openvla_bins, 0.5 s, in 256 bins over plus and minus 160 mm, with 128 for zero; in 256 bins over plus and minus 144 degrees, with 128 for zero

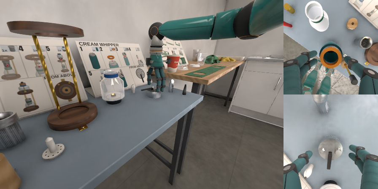R 63 -47 543, -1 93 38, 38 35 -85, 95, tips 0 -57 145, 12 55 147, -12 55 147. L -327 16 50, -12 91 40, 20 -37 90, 69, tips 0 44 145, 12 -43 146, -12 -42 147. Base. Head -52 22. Camera 221, 0 -92 -38

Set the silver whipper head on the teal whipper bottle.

128 144 135 128 128 128 193 128 128 128 128 128 128 128 128 128 128 128 128 128 128 128 142 128 128 128 128 128 128 128 128 128 128 128 128 128 128
